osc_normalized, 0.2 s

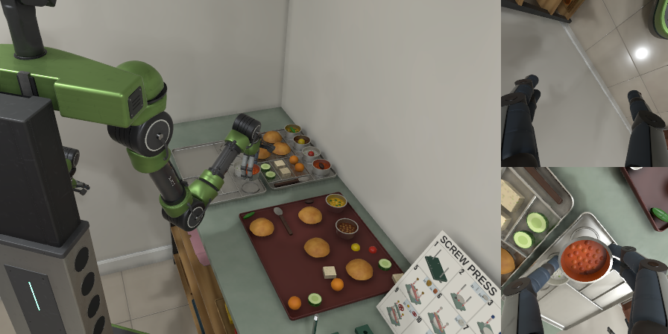R 558 -383 941, 0 0 -100, -100 4 0, 67, tips 0 -42 145, 12 42 147, -12 43 147. L 414 293 735, 37 7 -93, -93 11 -36, 126, tips 0 75 145, 12 -74 147, -12 -74 147. Base. Camera -820 -727 2002, 78 20 -59, 26 -96 3

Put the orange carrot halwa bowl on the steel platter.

[0.001, -0.004, -0.029, 0.000, 0.001, 0.007, 0.17, 0.000, 0.000, 0.000, 0.000, 0.000, 0.000, 0.000, 0.000, 0.000, 0.000, 0.000, 0.000, 0.000, 0.000, 0.000, -1.00, 0.000, 0.000, 0.000, 0.000, 0.000, 0.000, 0.000, 0.000, 0.000, 0.000, 0.000, 0.000]
